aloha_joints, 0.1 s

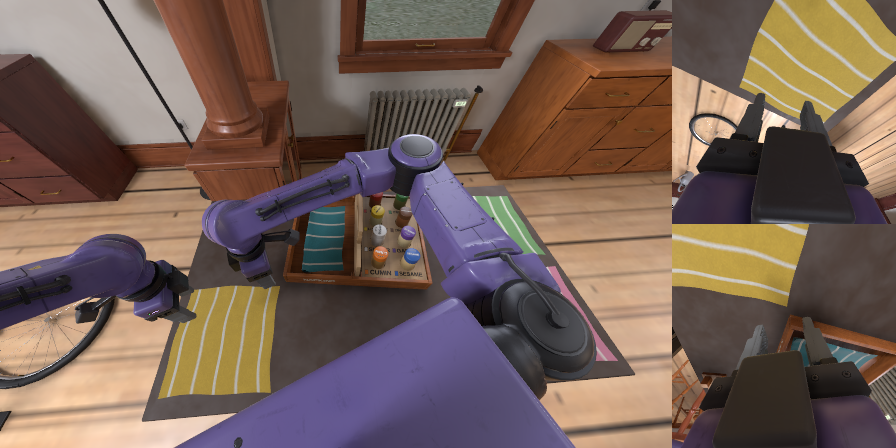R joints 92 16 86 107 -57 -104 34, 384 34 126, 1 0 -100, 100 -2 1, 52. L joints 144 47 30 130 -53 -68 -13, 386 214 126, 0 0 -100, -100 1 0, 52. Torso joints 735. Base. Head -25 55. Camera 115 -31 640, 52 -24 -82, -42 -91 0
[2.505, 0.826, 0.516, 2.277, -0.920, -1.193, -0.221, 0.55, 1.601, 0.286, 1.498, 1.865, -0.997, -1.816, 0.594, 0.55, 0.735, 0.000, 0.000, 0.000, -0.437, 0.960]

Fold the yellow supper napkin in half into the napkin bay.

[2.557, 0.981, 0.438, 2.334, -0.999, -1.281, -0.415, 0.55, 1.644, 0.160, 1.452, 1.901, -1.005, -1.743, 0.910, 0.55, 0.734, 0.000, 0.000, 0.000, -0.437, 0.959]
